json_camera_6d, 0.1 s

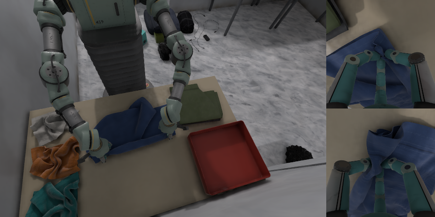R -304 226 835, -6 44 90, -26 -87 41, 10, tips 0 -21 144, 9 3 144, -8 2 145. L 22 128 903, -4 43 90, 27 87 -41, 7, tips 0 18 144, 8 -5 144, -6 -2 144. Base. Camera 897, 5 -44 -90
{"right": {"position": [-0.304, 0.226, 0.835], "rotation": [-0.963, 0.213, -0.168, -0.265, -0.872, 0.412], "gripper": 0.010, "thumb": [0.000, -0.021, 0.144], "index": [0.009, 0.003, 0.144], "middle": [-0.008, 0.002, 0.145]}, "left": {"position": [0.022, 0.128, 0.903], "rotation": [0.961, -0.229, 0.156, 0.273, 0.872, -0.407], "gripper": 0.007, "thumb": [0.000, 0.018, 0.144], "index": [0.008, -0.005, 0.144], "middle": [-0.006, -0.002, 0.144]}, "base": [0.000, 0.000, 0.000]}

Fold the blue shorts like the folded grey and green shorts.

{"right": {"position": [-0.304, 0.226, 0.835], "rotation": [-0.963, 0.212, -0.167, -0.263, -0.872, 0.412], "gripper": 0.075, "thumb": [0.000, -0.047, 0.147], "index": [0.043, 0.024, 0.145], "middle": [-0.042, 0.025, 0.145]}, "left": {"position": [0.022, 0.128, 0.903], "rotation": [0.961, -0.229, 0.156, 0.273, 0.872, -0.407], "gripper": 0.073, "thumb": [0.000, 0.047, 0.146], "index": [0.041, -0.024, 0.146], "middle": [-0.042, -0.024, 0.145]}, "base": [0.000, 0.000, 0.000]}
